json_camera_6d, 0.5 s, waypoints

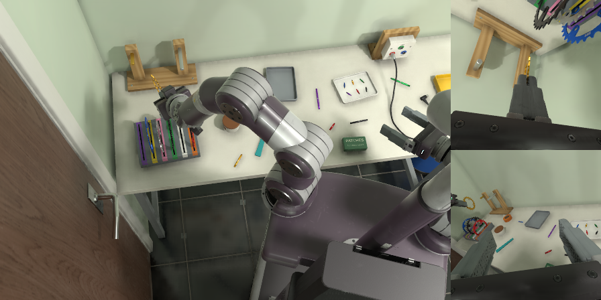R 463 -78 1246, -68 -55 48, 73 -50 46, 94. L -174 -156 1326, -38 -31 87, -84 51 -19, 2. Base. Camera 1365, 0 -41 -91
{"right": {"position": [0.463, -0.078, 1.246], "rotation": [0.014, -0.667, -0.745, 0.729, -0.503, 0.464], "gripper": 0.094}, "left": {"position": [-0.174, -0.156, 1.326], "rotation": [0.385, 0.805, 0.453, -0.839, 0.509, -0.191], "gripper": 0.002}, "base": [0.000, 0.000, 0.000]}

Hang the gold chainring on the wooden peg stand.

{"right": {"position": [0.463, -0.078, 1.246], "rotation": [0.014, -0.667, -0.745, 0.729, -0.503, 0.464], "gripper": 0.094}, "left": {"position": [-0.221, -0.211, 1.375], "rotation": [0.662, 0.545, 0.515, -0.417, 0.838, -0.351], "gripper": 0.000}, "base": [0.000, 0.000, -0.001]}
